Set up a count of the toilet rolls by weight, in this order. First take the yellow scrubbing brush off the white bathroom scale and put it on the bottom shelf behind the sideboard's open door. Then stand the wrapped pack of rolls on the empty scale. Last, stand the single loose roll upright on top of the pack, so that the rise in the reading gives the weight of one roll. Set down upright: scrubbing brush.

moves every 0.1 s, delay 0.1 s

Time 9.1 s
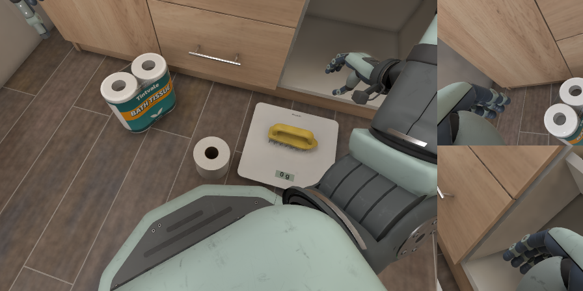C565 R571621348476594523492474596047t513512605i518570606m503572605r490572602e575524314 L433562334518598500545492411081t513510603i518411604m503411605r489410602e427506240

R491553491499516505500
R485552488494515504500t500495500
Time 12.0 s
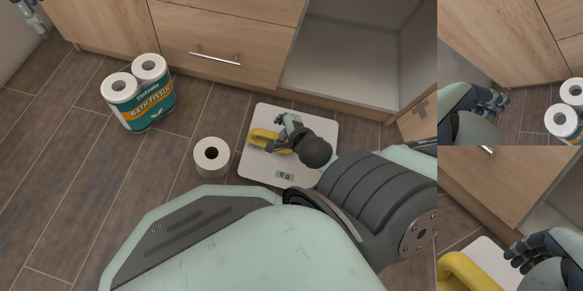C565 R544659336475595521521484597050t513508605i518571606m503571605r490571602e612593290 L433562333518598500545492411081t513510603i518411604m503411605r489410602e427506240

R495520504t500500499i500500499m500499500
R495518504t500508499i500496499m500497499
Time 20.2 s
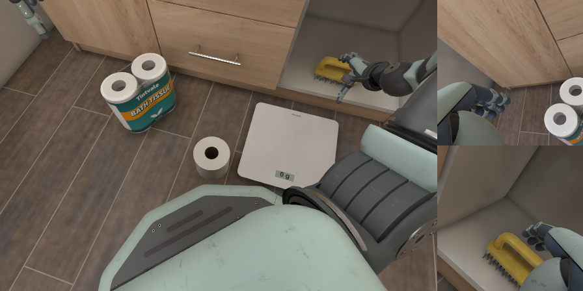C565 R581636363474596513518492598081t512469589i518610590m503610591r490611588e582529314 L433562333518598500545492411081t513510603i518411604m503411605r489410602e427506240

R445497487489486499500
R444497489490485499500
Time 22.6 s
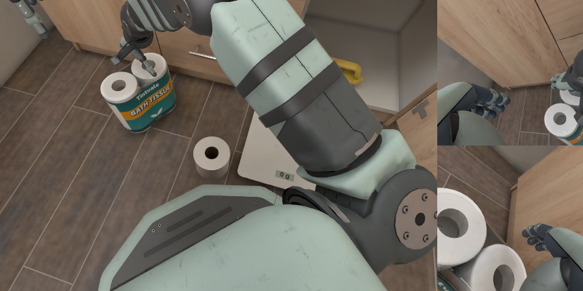C565 R442630374509600498430508571081t512469589i518610590m503610591r490611588e498544314 L433562333518598500545492411081t513510603i518411604m503411605r489410602e428506240

R485517503
R495509501501500501500
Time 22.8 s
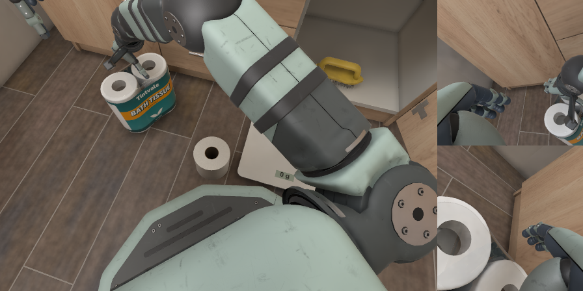C565 R438633375509600498431508572081t512469589i518610590m503610591r490611588e495548315 L433561334518598500544492410081t513510603i518411604m503411605r489410602e426505241

hold
hold
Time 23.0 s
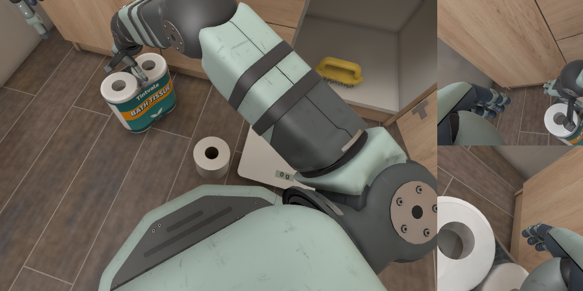C566 R438634376508600499431507572081t512469589i518610590m503610591r490611588e495549315 L433561334518598500544492410081t513510603i518411604m503411605r489410602e426505241

hold
hold
R498505499
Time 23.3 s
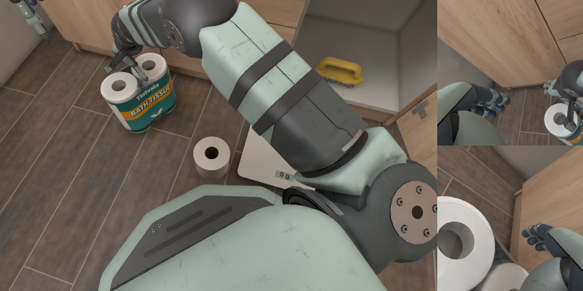C565 R438634376508600499431507572081t512469589i518610590m503610591r490611588e495549315 L433561334518598500544492410081t513510603i518411604m503411605r489410602e426505241

R496512498501499499500
R497518498
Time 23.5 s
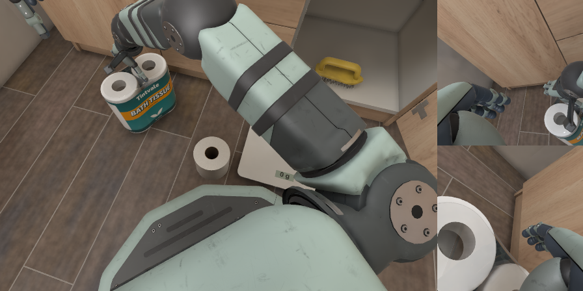C565 R437638374509600499429507570081t512469589i518610590m503610591r490611588e495552315 L433562333518598500545492411081t513510603i518411604m503411605r489410602e428506240

R499519499500500500500
R500517500
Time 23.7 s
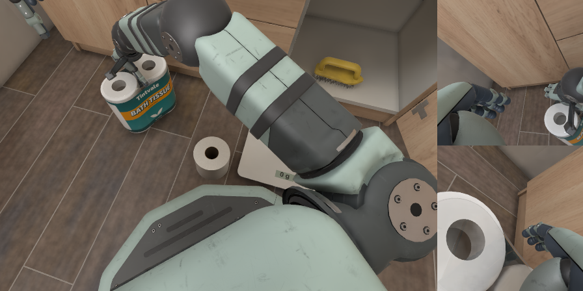C565 R437641375509600499430507571081t512469589i518610590m503610591r490611588e494554315 L433561334518598500544492410081t513510603i518411604m503411605r489410602e426505241

R500513500
R500507499
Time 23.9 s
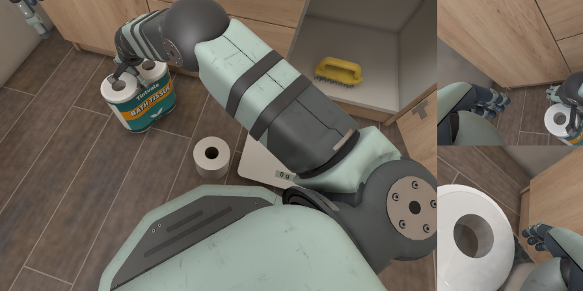C565 R437644375509600499431507572081t512469589i518610590m503610591r490611588e494557316 L433561334518598500544492410081t513510603i518411604m503411605r489410602e425505241

R501502499
hold
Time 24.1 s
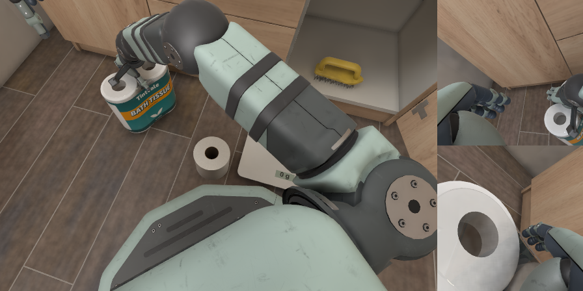C565 R437645375509600499430507572081t512469589i518610590m503610591r490611588e494557316 L433561334518598500544492410081t513510603i518411604m503411605r489410602e426505241

hold
Rt500501501i500499501m500498501r500499501
Rt500505504i500496504m500495504r500495504
hold
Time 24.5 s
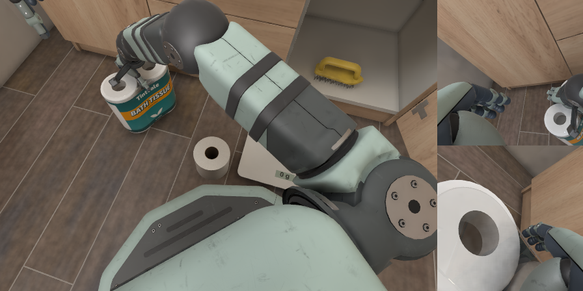C565 R437645375509600499430507572081t512469590i518609590m504609592r490610588e494557316 L433561334518598500544492410081t513510603i518411604m503411605r489410602e426505241

Ri500495504m500496504r500495504
Rt500502502i500494504m500495504r500496504
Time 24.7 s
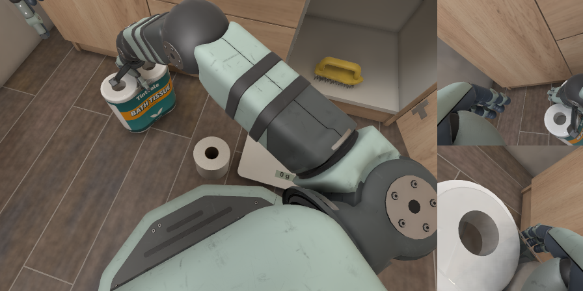C565 R437645375509600499430507572081t512473593i518606593m504606595r490607591e494557316 L433561334518598500544492410081t513510603i518411604m503411605r489410602e425505241

Ri500494504m500495504r500496504
Rt500502502m500495504r500495504
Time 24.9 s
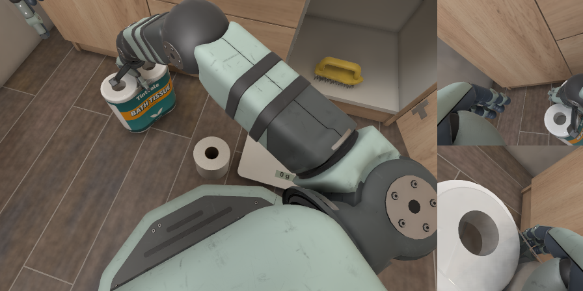C565 R437645375509600499431507572081t512474594i518603595m504603597r490604593e494557316 L433561334518598500544492410081t513510603i518411604m503411605r489410602e425505241

Rt500503502i500496503m500495504r500494504
Rt500504502i500501499m500494503r500493504
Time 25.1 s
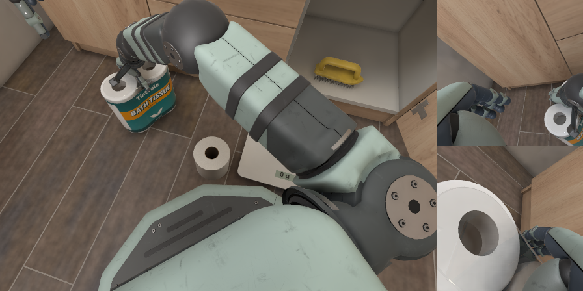C565 R437645375509600499431507572081t512475595i518601597m504601599r490601596e494557316 L433561334518598500544492410081t513510603i518411604m503411605r489410602e425505241

Rt500504502i500501499m500494503r500494504
Rt500504502m500499500r500494503
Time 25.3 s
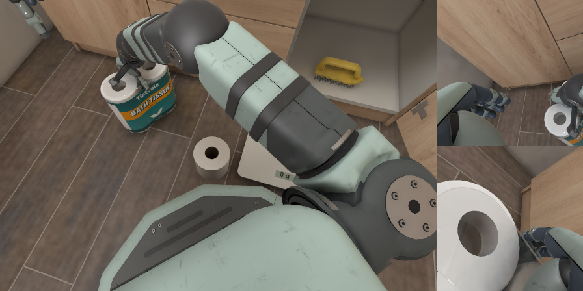C565 R437644375509600499431507572081t512477596i518600597m504598601r490598598e494557316 L433561334518598500544492410081t513510603i518411604m503411605r489410602e425505241

Rt500503502m500499500r500499500
Rt500505503i500497502m500497501r500497501
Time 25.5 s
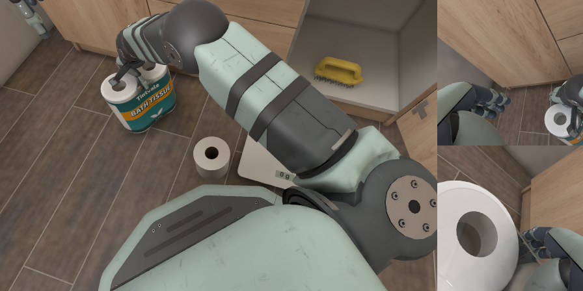C565 R437644375509600499430507572081t513479597i518601596m504597601r490596599e494557316 L433561334518598500544492410081t513510603i518411604m503411605r489410602e425505241

Rt500513505i500492504m500494502r500496501
Rt500519507i499489505m500492502
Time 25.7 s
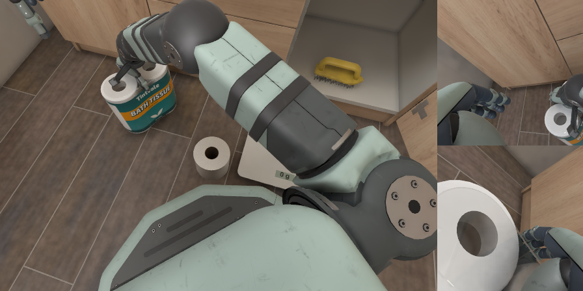C565 R437644375509600499430507572081t513480598i518600597m504597601r490596599e494557316 L433561334518598500544492410081t513510603i518411604m503411605r489410602e425505241

Rt500519506
Rt500520506i500491503m500491502r500496501
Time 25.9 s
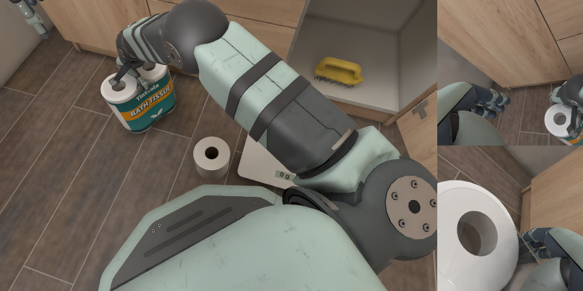C565 R437644375509600499430507572081t513482599i517597599m503596602r490595599e494557316 L433561334518598500544492410081t513510603i518411604m503411605r489410602e425505241

Rm500491502
Ri500491504m500490503r500496502
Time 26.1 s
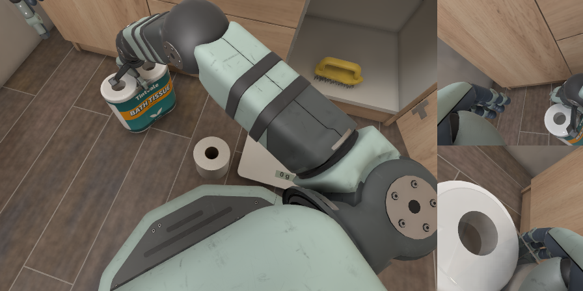C565 R437644375509600499431507572081t513484600i517596599m503595602r489595599e494557316 L433561334518598500544492410081t513510603i518411604m503411605r489410602e425505241

hold
Ri500491504m500490503r500496502
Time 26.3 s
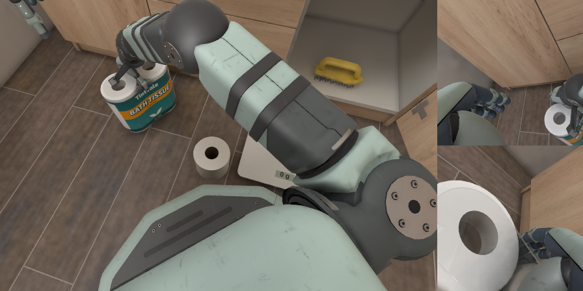C565 R437645374509600499429507570081t513486601i517595600m503594603r489594600e494558315 L433562333518598500545492411081t513510603i518411604m503411605r489410602e428506240

Rt499517504i500490504m501489503r501494502
hold
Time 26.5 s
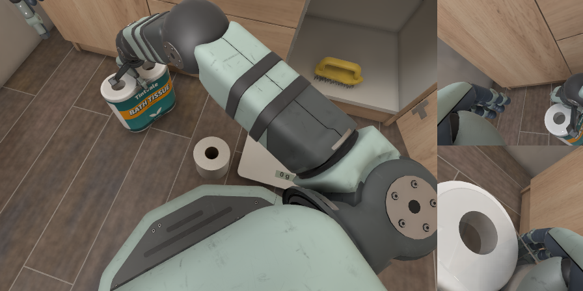C565 R436645374509600499429507570081t513486601i517594601m503593604r489593601e494558316 L433562333518598500545492411081t513510603i518411604m503411605r489410602e428506240

R501500499
R501496499t499518504i500491503
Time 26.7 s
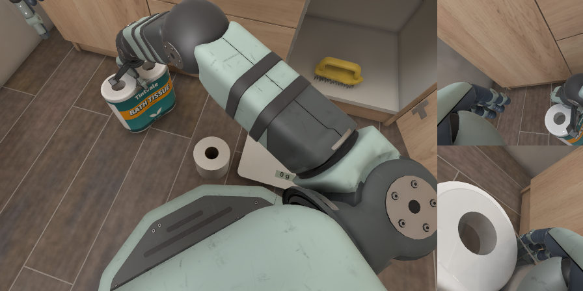C565 R439643374509600499429507570081t513486601i518593601m504592604r490592601e497556315 L436561333518598500546492411081t513510603i518411604m503411605r489410602e430504240

R503491499500501500500
R509484498500504500500
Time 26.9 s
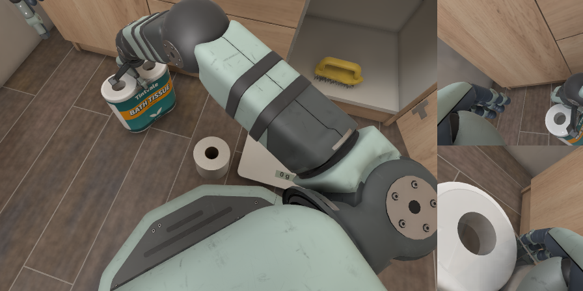C565 R437643375509600498431508572081t513487601i518593602m504592604r490592601e494555315 L433562334518598500544492410081t513510603i518411604m503411605r489410602e426505241

R516478497501507500500m500491501r500495501e509473499
R525479494501510500500
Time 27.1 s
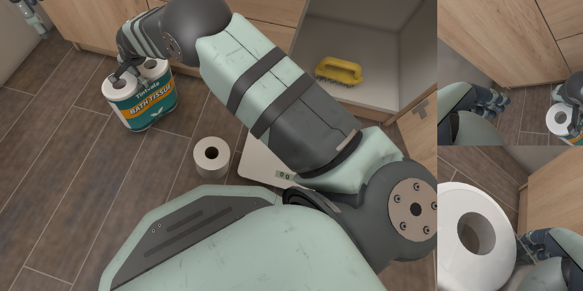C566 R441639374509600498435507575081t513487602i518592602m504592604r490592601e495550315 L433561334518598500544492410081t513510603i518411604m503411605r489410602e426505241

R532483493500513500500
R537487492500516500500
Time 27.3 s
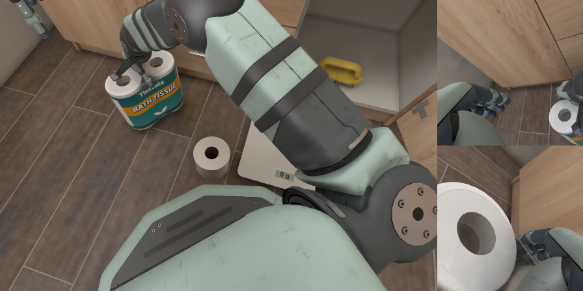C566 R447636373509600498442507581081t513487602i518592602m503591604r490591601e498543314 L433561334518598500544492410081t513510603i518411604m503411605r489410602e426505241

R540490491500517500500
R541492490500517500500
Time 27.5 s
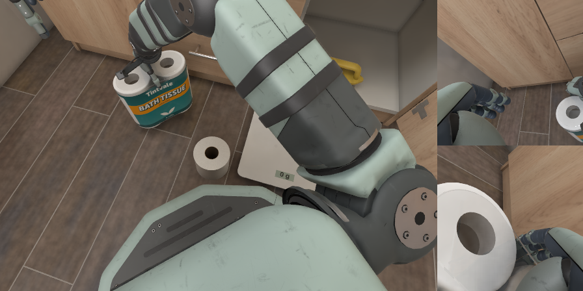C566 R455635371508600497452507587081t513487602i518592602m503591604r490591601e500537313 L433561334518598500544492410081t513510603i518411604m503411605r489410602e426505241

R542493491500517500500
R543495491500517499500
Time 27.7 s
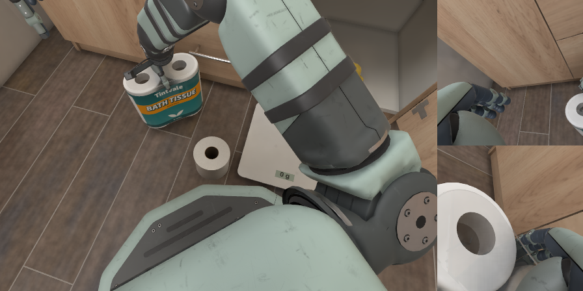C566 R464633369507600496463507593081t513487602i518592602m503591604r490591601e503532312 L433561334518598500544492410081t513510603i518411604m503411605r489410602e426505241

R544495490500516499500
R545495490500516500500
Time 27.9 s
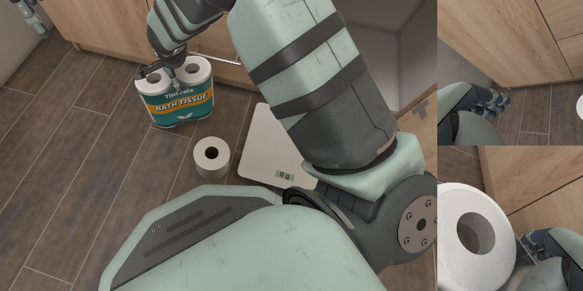C566 R473633366507600495475507597081t513487602i518592602m503591604r490591601e506529311 L433561334518598500544492410081t513510603i518411604m503411605r489410602e425505241

R546495490501516500500t497516502
R547496490500516499500
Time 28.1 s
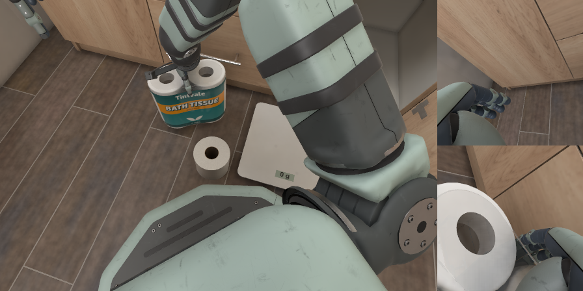C565 R483632364506600494486507599081t514488602i518592602m503592604r490591601e509525311 L433561334518598500544492410081t513510603i518411604m503411605r489410602e425505241

R546496489500515499500
R546496489500514500500
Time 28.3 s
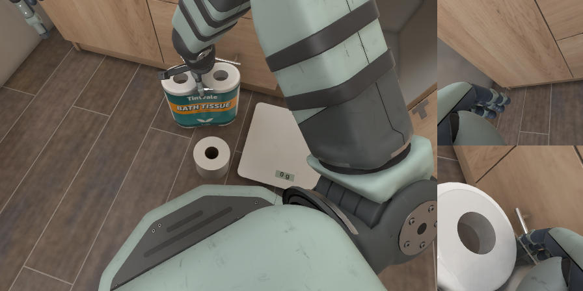C565 R493633362506600493496507600081t513489602i518593601m503592604r490592601e513524310 L433562333518598500545492411081t513510603i518411604m503411605r489410602e428506240

R546496489500513500500t497513502m500490502r500494502e511491497
R546497490500513500500
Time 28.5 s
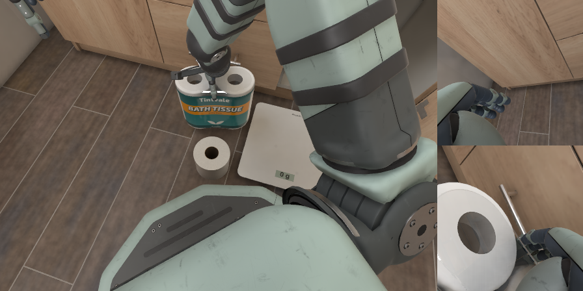C565 R502633360505600493506507600081t513489602i518593601m503592604r490592601e516521310 L433562333518598500545492411081t513510603i518411604m503411605r489410602e428506240

R546497489500513499500
R547497489500513499500
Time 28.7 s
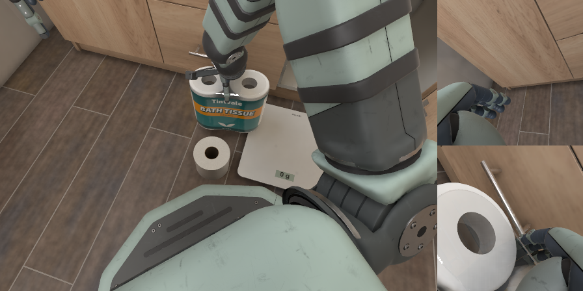C565 R512632357504600492515507599081t513489602i518593601m503592605r489591601e519520310 L433562333518598500545492411081t513510603i518411604m503411605r489410602e428506240

R546497489500512500500t496513502m501490501r501493502
R546497490500511500500
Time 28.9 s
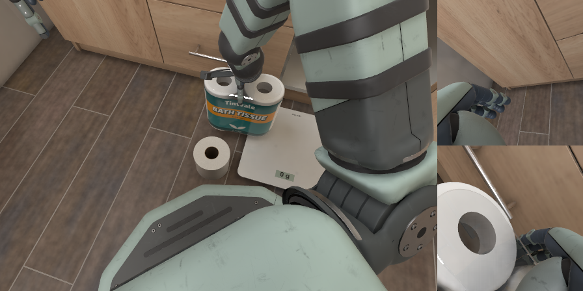C565 R522632355504600492524507597081t513488602i517593602m503592605r489591601e523518311 L433562333518598500545492411081t513510603i518411604m503411605r489410602e427506240

R546498489500512499500
R546498489500512499500
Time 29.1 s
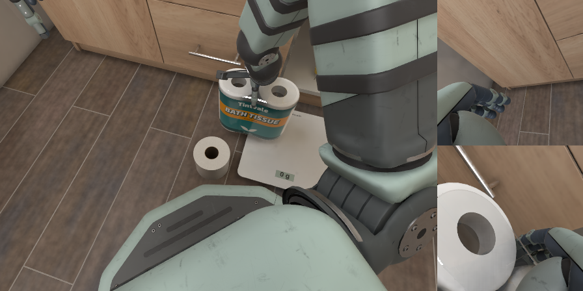C565 R532632353503600492532507594081t513488602i518592602m504591604r490591601e527517311 L433562333518598500545492411081t513510603i518411604m503411605r489410602e427506240

R545498489500511500500
R545498490500511500500
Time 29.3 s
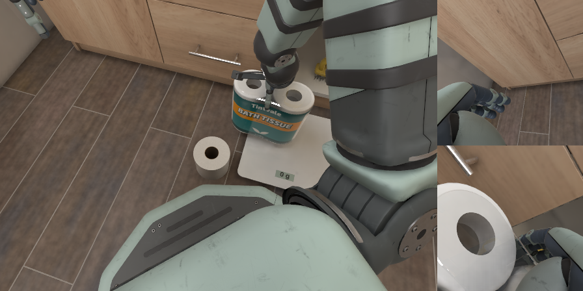C565 R541632351502600491540507591081t513488602i518592602m504591604r490591601e533516312 L433562333518598500545492411081t513510603i518411604m503411605r489410602e427506240

R543498490500511500500r500492502
R538501491500510499500
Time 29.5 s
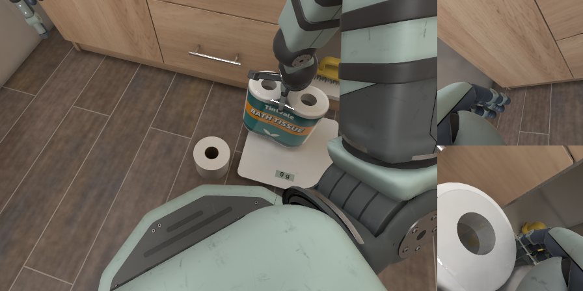C565 R550632349501600491547507588081t513488602i518592602m504591604r490591601e538516313 L433562333518598500545492411081t513510603i518411604m503411605r489410602e427506240

R531504492500508499500
R521508495500505500500
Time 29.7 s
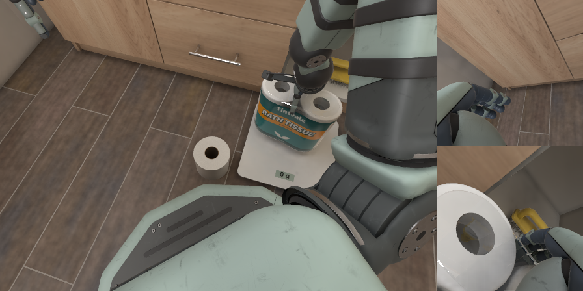C565 R557634348501600491553507585081t513488602i518592602m504591604r490591601e542517314 L433562333518598500545492411081t513510603i518411604m503411605r489410602e427506240

R512510497500503500500
R505509499
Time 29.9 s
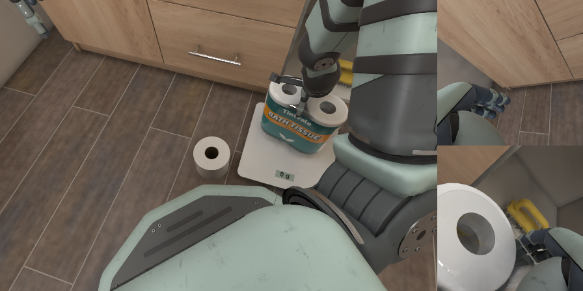C565 R560636347501600491555507583081t513488603i518592602m504591604r490591601e544519317 L433562333518598500545492411081t513510603i518411604m503411605r489410602e427506240

R501506499
R499504500501500500500
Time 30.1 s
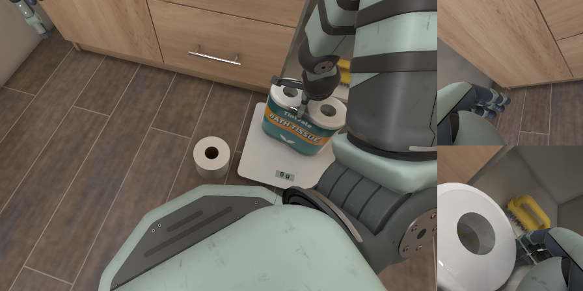C565 R561638347501600491555507583081t513488603i518592602m504591604r490591602e544520318 L433562333518598500545492411081t513510603i518411604m503411605r489410602e427506240

R499502500
R500501500
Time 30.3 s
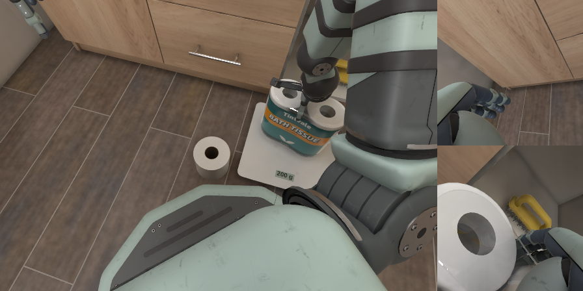C565 R561639347501600491555507583081t512488602i518592602m504591604r490591602e543521319 L433562333518598500545492411081t513510603i518411604m503411605r489410602e427506240

R500501500i500493502r501491503
hold
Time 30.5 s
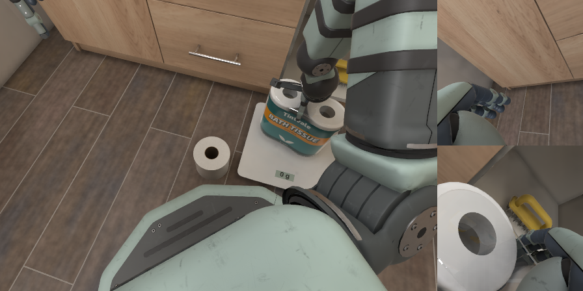C565 R561639347501600491555507583081t512488602i517592602m504591604r490591602e544521319 L433562333518598500545492411081t513510603i518411604m503411605r489410602e427506240

hold
R499502499t498508502i500495502m500493501r500492502
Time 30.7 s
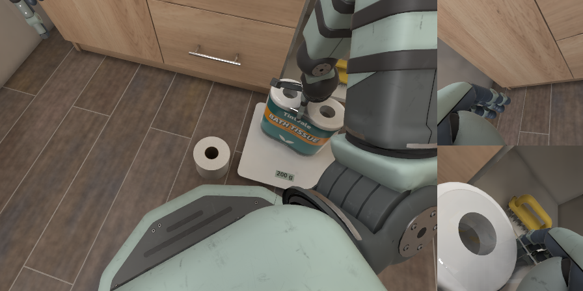C565 R561639347501600491555507583081t512488602i517592602m504591604r490591602e544522319 L433562333518598500545492411081t513510603i518411604m503411605r489410602e427506240

R499501499t499503501i500498501m500498501r500497501
Rt500499500i500501500m500501500r500500499
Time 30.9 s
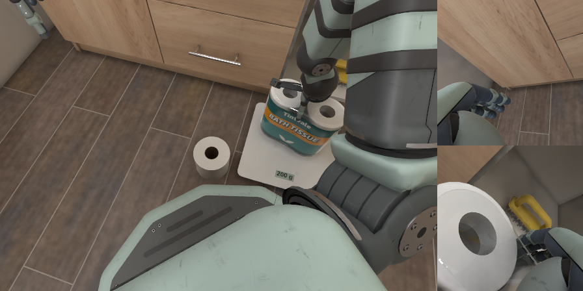C565 R561639347501600492555506583081t512487602i517592602m503591604r490591602e543522319 L433562333518598500545492411081t513510603i518411604m503411605r489410602e427506240

R500500498i500501499r500501499
R500498499i500501499m500501499r500502499
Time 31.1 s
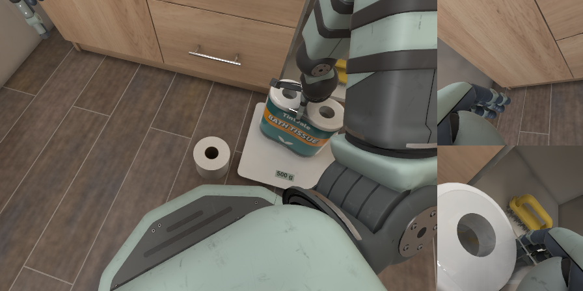C565 R561639347501600491555507583081t512484601i517594601m503593604r490592601e543522320 L433562333518598500545492411081t513510603i518411604m503411605r489410602e427506240

R500496500t500502501i500501499m500501499
R500488500t501500500i500503498m500503497r500503498
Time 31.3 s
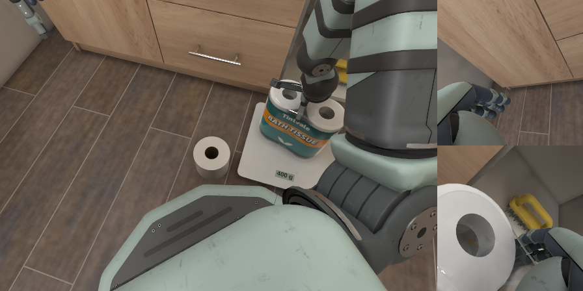C565 R561639347501600491555507583081t512484601i517594600m503594604r489593601e544521319 L433562333518598500545492411081t513510603i518411604m503411605r489410602e427506240

R500479499t500497498i500508495m500507495r500505497
R500472499t500492495i500513492m500509493r500509494
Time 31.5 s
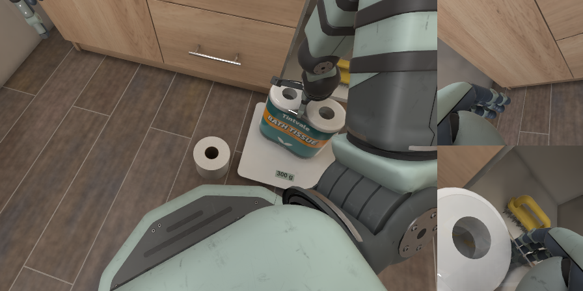C565 R561635347501600491555507583081t513484601i518597599m503596601r489595599e544518316 L433562333518598500545492411081t513510603i518411604m503411605r489410602e427506240

R500472500t500490493i500513491m500511491r500508494
R500481500t501491494m500508494r500507494
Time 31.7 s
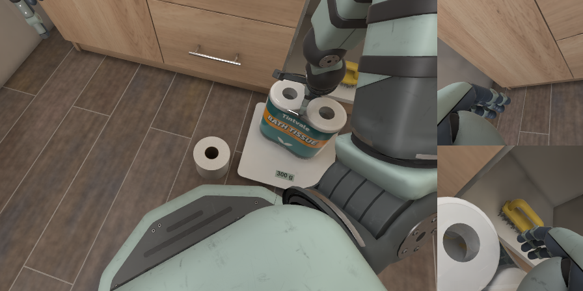C565 R561629347501600492555507583081t512478598i518606593m503603597r489601596e545513310 L433562333518598500545492411081t513510603i518411604m503411605r489410602e427506240

Rt499495496m500504498r500505496
Rt500498498m500500501
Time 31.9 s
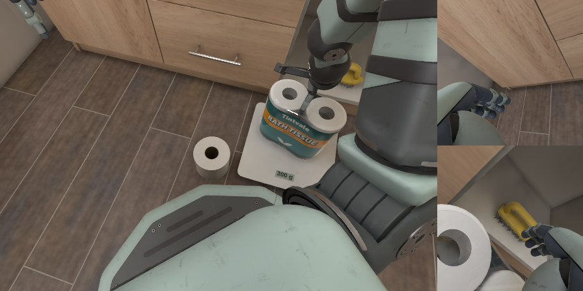C565 R563625347501600491555507584081t513474594i518610590m503607594r489604593e548510309 L435561333518598500546492411081t513510603i518411604m503411605r489410602e430505240

hold
R499499500t501502501i500498502m500498501r500499501
R493497503500499501500t500505503i500494504m500495503r500495504
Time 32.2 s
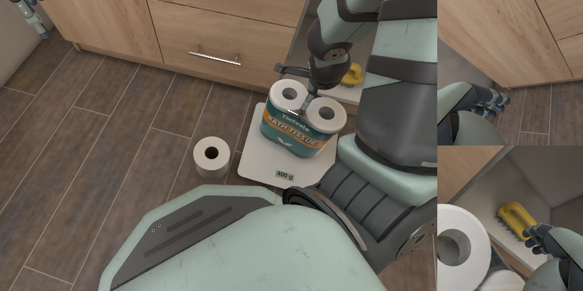C565 R561627347501600491555507583081t513473594i518610590m503606595r489606592e545512309 L433562333518598500545492411081t513510603i518411604m503411605r489410602e427506240

R485495506501497502500t500509506i500491507m500492506r500492506
R478494508501496503500t500510506i500489508m500490507r500490507
